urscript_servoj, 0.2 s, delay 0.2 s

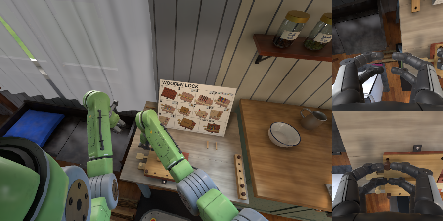R joints -47 22 22 53 140 119 -87, 434 181 894, 0 1 -100, 6 -100 0, 11, tips 18 -15 131, 18 13 131, -18 8 129, -18 -8 129. L joints 26 -26 72 65 44 -126 101, 454 381 981, 16 7 -98, -11 -99 -9, 15, tips 18 15 131, 18 -16 130, -18 -16 131, -18 16 131. Torso joints 810. Base. Camera 107 21 1651, 61 15 -78, 24 -97 0
servoj([-0.8182, 0.3903, 0.3768, 0.9256, 2.4385, 2.0751, -1.5202]) # right
rq_move(232) # right
set_thumb([0.018, -0.015, 0.131]) # right
set_index([0.018, 0.013, 0.131]) # right
set_middle([-0.018, 0.008, 0.129]) # right
set_ring([-0.018, -0.008, 0.129]) # right
servoj([0.4568, -0.4564, 1.2592, 1.1338, 0.7740, -2.1916, 1.7645]) # left
rq_move(225) # left
set_thumb([0.018, 0.015, 0.131]) # left
set_index([0.018, -0.016, 0.130]) # left
set_middle([-0.018, -0.016, 0.131]) # left
set_ring([-0.018, 0.016, 0.131]) # left
set_torso([0.810])
set_base([0.000, 0.000, 0.0000])

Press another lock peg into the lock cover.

servoj([-0.8178, 0.3893, 0.3774, 0.9266, 2.4385, 2.0755, -1.5206]) # right
rq_move(255) # right
set_thumb([0.018, -0.011, 0.130]) # right
set_index([0.017, 0.007, 0.128]) # right
